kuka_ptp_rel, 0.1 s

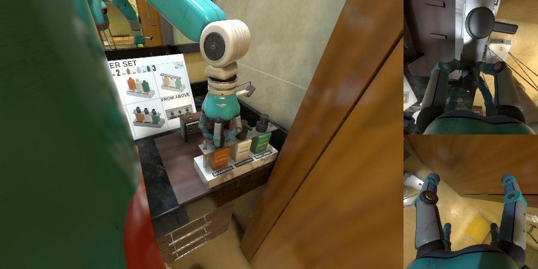R joints 85 140 -38 128 -52 87 -63, 236 -437 626, 56 -3 -83, -7 -100 -1, 126, tips 0 -73 123, 72 0 123, 0 72 123, -72 0 123. L joints 62 74 -93 125 67 -61 -154, 326 318 149, 2 0 -100, 72 -70 1, 27, tips 0 21 123, 21 0 123, 0 -20 123, -20 0 122. Torso joints 600. Base. Head 58 38. Camera 121 73 407, 42 67 -62, 85 -53 0

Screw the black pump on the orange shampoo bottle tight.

L: GRIP(12.5)
L: SET_thumb({thumb_x 0.0, thumb_y 2.0, thumb_z 1.1})
L: SET_index({index_x 3.0, index_y 0.0, index_z 1.1})
L: SET_middle({middle_x 1.0, middle_y -3.1, middle_z 1.1})
L: SET_ring({ring_x -3.0, ring_y 0.0, ring_z 1.0})
